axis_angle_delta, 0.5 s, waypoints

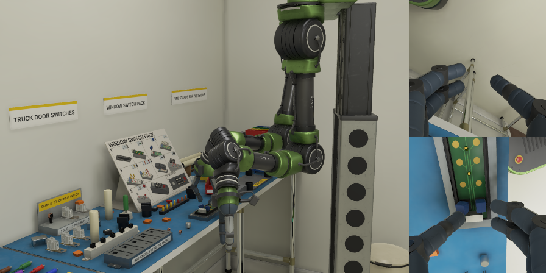R 406 94 60, 0 0 -100, -95 31 0, 30, tips 0 -24 145, 12 23 147, -12 23 146. L 271 521 73, 0 0 -100, -22 98 0, 29, tips 0 24 145, 12 -23 146, -12 -23 146. Base. Camera 125 1670 545, 17 -97 -16, -98 -17 -1

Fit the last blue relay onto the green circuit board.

right position: 0.0 -0.1 -1.4; rotation: 0.75 0.35 -0.56 0.1; gripper: 2.9; thumb: 0.0 0.1 0.0; index: 0.0 0.1 0.0; middle: 0.0 0.0 0.0
left position: 0.0 0.0 0.0; thumb: 0.0 0.0 0.0; index: 0.0 0.0 0.0; middle: 0.0 0.0 0.0
base: 0.0 0.0 0.0
